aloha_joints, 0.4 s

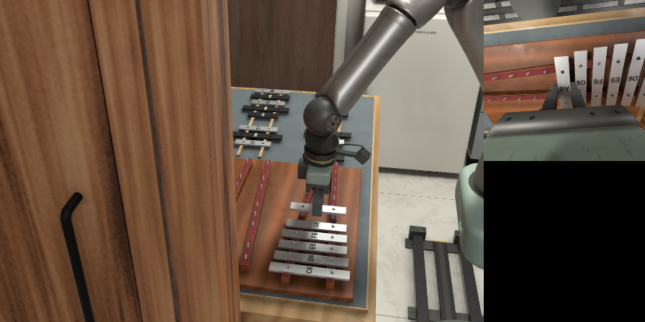R joints -6 26 25 112 -16 45 39, 458 209 938, 0 0 -100, -3 100 0, 24. Torso joints 515. Base. Camera 359 1256 1714, 21 -82 -53, -97 -23 -3
[-0.106, 0.461, 0.439, 1.953, -0.276, 0.785, 0.677, 0.21, 0.515, 0.000, 0.000, 0.000]

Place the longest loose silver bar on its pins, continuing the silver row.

[-0.117, 0.485, 0.425, 1.968, -0.291, 0.748, 0.688, 0.19, 0.515, 0.000, 0.000, 0.000]
